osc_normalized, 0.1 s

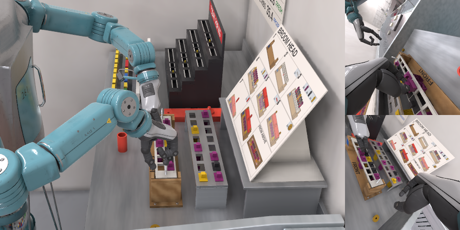R 489 -263 203, 0 0 -100, 90 43 0, 9, tips 15 30 124, 16 64 125, 6 44 74. L 493 21 120, 30 0 -95, -2 100 -1, 1, tips 15 -35 124, 16 -57 125, 6 -45 63. Base. Camera 461 -1185 899, 5 85 -52, 100 -5 2

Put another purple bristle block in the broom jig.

[0.000, 0.000, 0.000, 0.000, 0.000, 0.000, 0.81, 0.000, 0.000, 0.000, 0.000, 0.000, 0.000, 0.000, 0.000, 0.000, -0.006, 0.003, -0.003, 0.000, 0.000, 0.000, 1.00, 0.000, 0.000, 0.000, 0.000, 0.000, 0.000, 0.000, 0.000, 0.000, 0.000, 0.000, 0.000]
